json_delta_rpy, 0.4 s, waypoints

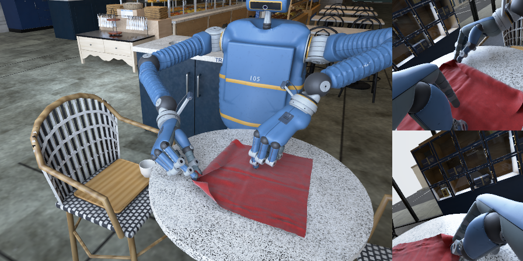R 913 24 790, 18 80 -57, 98 -14 11, 0, tips 26 64 199, 30 88 200, 11 72 101, -19 69 90. L 726 207 781, -6 -13 -99, -91 42 0, 21, tips 27 -42 198, 28 -108 200, 11 -70 120, -18 -65 106. Camera 1571 354 1345, -79 -39 -48, -45 90 1

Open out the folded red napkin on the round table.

{"right": {"position": {"x": 0.0, "y": 0.2, "z": 0.5}, "thumb": {"thumb_x": 1.0, "thumb_y": 12.6, "thumb_z": -4.1}, "index": {"index_x": 1.9, "index_y": -12.2, "index_z": -4.1}, "middle": {"middle_x": 0.0, "middle_y": 0.0, "middle_z": 0.1}, "ring": {"ring_x": 0.0, "ring_y": 0.1, "ring_z": -0.1}}, "left": {"position": {"x": -1.0, "y": -0.4, "z": -6.6}, "rotation": {"roll": -0.1, "pitch": -0.4, "yaw": 0.2}, "thumb": {"thumb_x": 0.0, "thumb_y": -0.1, "thumb_z": 0.0}, "index": {"index_x": -0.3, "index_y": 0.0, "index_z": -0.1}, "middle": {"middle_x": -0.1, "middle_y": 0.2, "middle_z": -0.1}, "ring": {"ring_x": 0.0, "ring_y": -0.7, "ring_z": -0.2}}}
